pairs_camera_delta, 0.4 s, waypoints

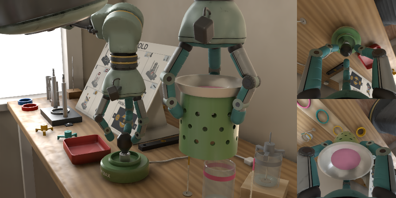R 87 12 499, -1 97 25, -69 -19 70, 79, tips 0 -48 146, 38 23 146, -44 25 147. L -55 77 769, -1 97 26, -94 8 -34, 46, tips 0 31 146, 27 -15 147, -27 -16 147. Base. Camera 368, 1 -97 -25

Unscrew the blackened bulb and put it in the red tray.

R: position x=+0 y=-1 z=+0 grip=-15 thumb thumb_x=+0 thumb_y=+23 thumb_z=-5 index index_x=-32 index_y=-14 index_z=-11 middle middle_x=+35 middle_y=-17 middle_z=-11 | L: position x=+0 y=+11 z=+3 rotation rx=+0.0 ry=+0.4 rz=+0.0 thumb thumb_x=+0 thumb_y=+0 thumb_z=+0 index index_x=+0 index_y=+0 index_z=+0 middle middle_x=+0 middle_y=+0 middle_z=+0
